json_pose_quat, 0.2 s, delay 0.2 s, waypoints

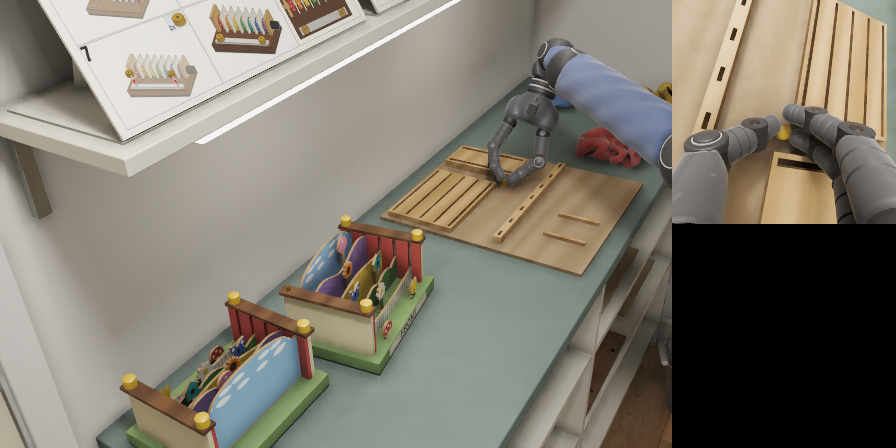R 421 -899 857, 49 28 -83, 76 -61 24, 5, tips 0 -15 176, 15 8 177, -15 17 179. Base. Camera 984 385 1595, -12 -84 -52, -98 19 -7
{"arm": {"position": [0.421, -0.899, 0.857], "rotation": [0.011, -0.846, -0.443, -0.295], "gripper": 0.005, "thumb": [0.000, -0.015, 0.176], "index": [0.015, 0.008, 0.177], "middle": [-0.015, 0.017, 0.179]}, "base": [0.000, 0.000, 0.000]}

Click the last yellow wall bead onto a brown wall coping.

{"arm": {"position": [0.397, -0.874, 0.853], "rotation": [0.015, -0.846, -0.445, -0.293], "gripper": 0.000, "thumb": [0.000, -0.013, 0.175], "index": [0.015, 0.007, 0.178], "middle": [-0.015, 0.011, 0.177]}}
